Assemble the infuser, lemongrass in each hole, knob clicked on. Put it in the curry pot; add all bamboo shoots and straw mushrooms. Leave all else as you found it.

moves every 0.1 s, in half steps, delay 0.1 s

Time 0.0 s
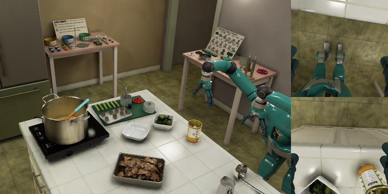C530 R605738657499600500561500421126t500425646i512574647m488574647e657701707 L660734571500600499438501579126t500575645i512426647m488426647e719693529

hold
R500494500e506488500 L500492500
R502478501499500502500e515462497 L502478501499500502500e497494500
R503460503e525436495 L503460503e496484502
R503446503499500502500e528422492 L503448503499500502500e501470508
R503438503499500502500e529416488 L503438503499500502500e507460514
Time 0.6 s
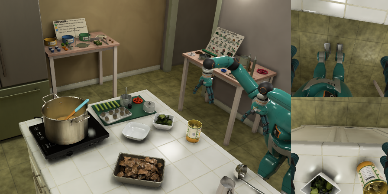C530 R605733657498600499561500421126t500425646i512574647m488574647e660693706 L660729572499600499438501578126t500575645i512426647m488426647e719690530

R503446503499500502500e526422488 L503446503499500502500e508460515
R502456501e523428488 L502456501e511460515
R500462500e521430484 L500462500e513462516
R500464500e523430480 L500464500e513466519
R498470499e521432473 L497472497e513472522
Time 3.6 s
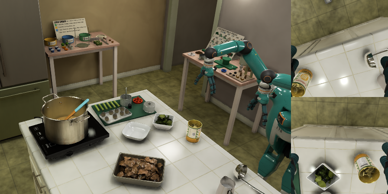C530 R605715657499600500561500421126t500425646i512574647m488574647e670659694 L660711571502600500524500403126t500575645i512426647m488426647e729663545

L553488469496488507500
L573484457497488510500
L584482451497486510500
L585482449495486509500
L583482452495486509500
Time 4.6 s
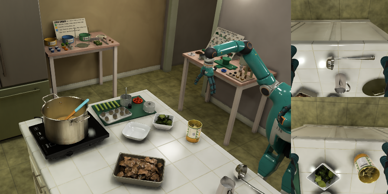C530 R605715657499600499561500421126t500425646i512574647m488574647e670659694 L701702547484598490550499414126t500575645i512426647m488426647e774652519

L580482452495486509500
L580482452495486509500
L568486461496488507500
L547490472496492505500
L524494484
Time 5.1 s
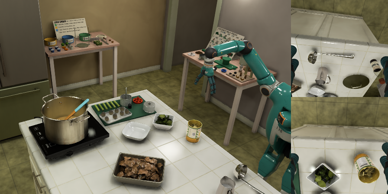C530 R605715657499600499561500421126t500425646i512574647m488574647e670659694 L721698535477596483560501420126t500575645i512426647m488426647e799658513

L507498495500498500500
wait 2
L500500500
hold
R501500496497498500500
R502500491493496499500e505500504
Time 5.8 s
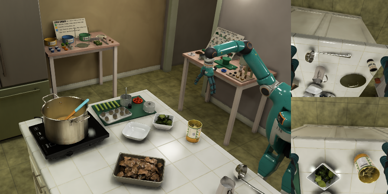C530 R605715657499600500561500421126t500425646i512574647m488574647e670659694 L723697533477596483562500421126t500575645i512426647m488426647e802659512

R505500485487494500500e506498508
R506500481483490501500e507500514
R508496475477488502500e510500519
R509498471473486501500e509504521
R510492464468484504500e510502525
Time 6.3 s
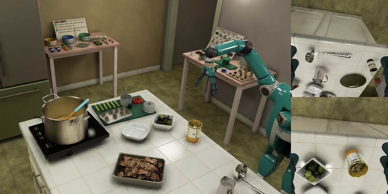C530 R606715653499599488566492426126t500425646i512574647m488574647e672659697 L723697533477596483562500421126t500575645i512426647m488426647e802659512

R511492459466484506500e512504526
R512484455462482507500e512508532
R512482452457482508500e511512533
R512472449451484511500e514512536
R511468447450486512500e513514537
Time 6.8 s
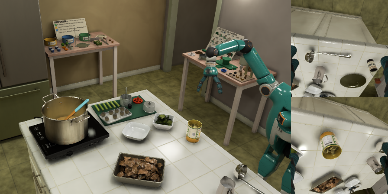C530 R609711639499588453579472446126t500425646i512574647m488574647e675660705 L723697533477596483561500421126t500575645i512426647m488426647e802659512

R511460447449490514500e510518538
R510454448446492514500e509522539
R506452453445496516500e504526538
R502446457445502516500e506528536
R500448463449506514500e501530533
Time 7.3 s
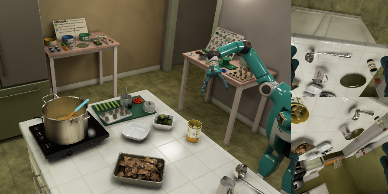C530 R612698624495554416588463470126t500425646i512574647m488574647e677665715 L723697533477596483562500421126t500575645i512426647m488426647e802659512

R496452468451510511500e497534531
R492454472454516508500e495534530
R488468477461520503500e489538525
R484478479466522500500e486538520
R481486479473524495500e481540516
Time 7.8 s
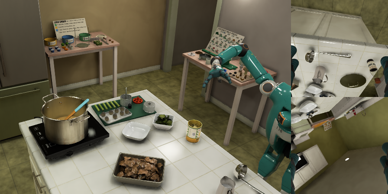C530 R611686616482515403589460478126t500425646i512574647m488574647e677675723 L723697533477596483562500421126t500575645i512426647m488426647e802659512

R478494479482526490500
R477500478489526485500
R478506476494526479500
R481508473500524476500
R485510471505520473500
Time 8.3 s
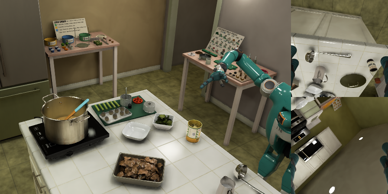C530 R605683610460499408578447466126t500425646i512574647m488574647e670685725 L723697533477596483562500421126t500575645i512426647m488426647e802659512

R495510469510518469500
R507514467516512469500e458518469
R521516466521506473500e462506465
R540518463527502471500e463498460
R553516466531498473500e467492459
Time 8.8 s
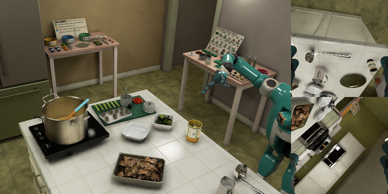C530 R604688601448522417554433448126t500425646i512574647m488574647e659690718 L723698533477596483562500421126t500575645i512426647m488426647e802660512

R562518474532494478500e471490460
R571516479534490482500e477484456
R577516487537488484500e477478459
R580512495539486486500e483472459
R578508504539484488500e487470460
